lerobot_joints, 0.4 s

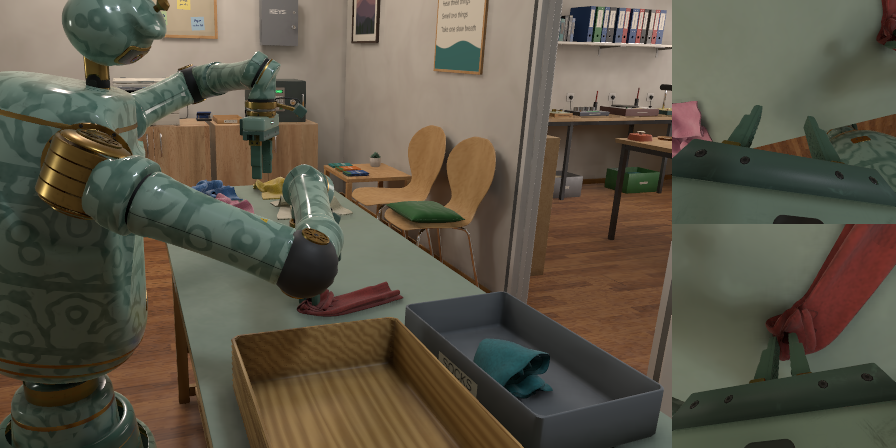R joints 78 26 -76 109 112 -123 67, 451 -77 21, 2 0 -100, 82 -58 2, 15. L joints 123 51 -92 121 148 -118 81, 419 205 212, 1 0 -100, -50 -87 -1, 60. Torso joints 246. Base. Camera 162 -1093 469, 30 91 -28, 95 -31 2
{"right_j1.pos": 78.2, "right_j2.pos": 26.0, "right_j3.pos": -76.4, "right_j4.pos": 109.1, "right_j5.pos": 111.9, "right_j6.pos": -122.7, "right_j7.pos": 66.6, "right_grip.pos": 13, "left_j1.pos": 123.0, "left_j2.pos": 50.9, "left_j3.pos": -91.8, "left_j4.pos": 121.1, "left_j5.pos": 148.3, "left_j6.pos": -117.8, "left_j7.pos": 80.8, "left_grip.pos": 54, "t1.pos": 245.9, "forward.pos": 0.0, "left.pos": 0.0, "turn_left.pos": 0.0}

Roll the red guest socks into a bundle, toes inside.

{"right_j1.pos": 77.7, "right_j2.pos": 26.4, "right_j3.pos": -75.5, "right_j4.pos": 107.8, "right_j5.pos": 112.5, "right_j6.pos": -122.1, "right_j7.pos": 64.5, "right_grip.pos": 0, "left_j1.pos": 123.0, "left_j2.pos": 50.9, "left_j3.pos": -91.8, "left_j4.pos": 121.0, "left_j5.pos": 148.3, "left_j6.pos": -117.9, "left_j7.pos": 80.8, "left_grip.pos": 54, "t1.pos": 245.7, "forward.pos": 0.0, "left.pos": -0.1, "turn_left.pos": 0.0}
